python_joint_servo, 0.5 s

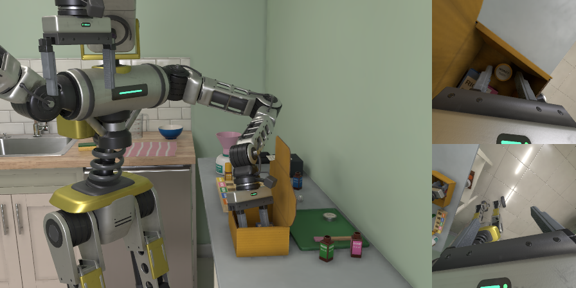R joints -5 130 39 111 -41 100 -139, 302 -268 1276, 0 0 -100, 0 -100 0, 110. L joints 68 44 -97 113 50 -64 54, 426 127 864, 31 -14 -94, -41 -91 0, 50. Torso joints 469. Base. Camera 994 -730 1366, -61 75 -25, 77 63 0
right.servo_j([-0.083, 2.263, 0.689, 1.930, -0.715, 1.745, -2.421])
right.gripper.move(0.110)
left.servo_j([1.194, 0.773, -1.697, 1.973, 0.869, -1.110, 0.951])
left.gripper.move(0.050)
torso.move(0.469)
base.move(0.000, 0.000, 0.000)

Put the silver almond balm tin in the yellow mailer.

right.servo_j([-0.083, 2.262, 0.688, 1.931, -0.715, 1.744, -2.421])
left.servo_j([1.376, 0.862, -1.562, 2.204, 1.064, -1.387, 1.157])
